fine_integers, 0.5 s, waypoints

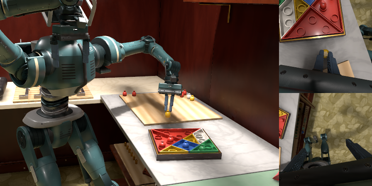R 355 -217 400, 0 0 -100, 0 -100 0, 110. L 356 342 105, 20 -38 -90, -88 -47 0, 11. Base. Camera 1242 -884 600, -63 73 -27, 75 66 3
35521,-21715,39964,31414,6,12,11000,35615,34219,10483,24538,-14805,5544,1148,0,0,0

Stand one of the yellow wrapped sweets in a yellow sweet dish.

35540,-21720,39941,31417,3,-1,11000,49300,18580,10582,23184,-16371,5326,49,6,-17,1
